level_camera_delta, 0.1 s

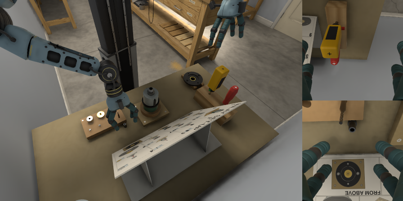R -97 550 305, 18 92 -35, 88 0 48, 59, tips 19 -37 131, 19 37 131, -19 39 131, -19 -39 131. L 301 320 550, 17 95 -25, 83 0 55, 112, tips 19 66 131, 19 -66 131, -19 -66 131, -19 66 131. Base. Camera 1442, 2 80 60, 100 -2 0

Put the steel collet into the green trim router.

R499508501486501492479t500512500i500488500m500488500r500511500 L500500500i500500500 B500500500
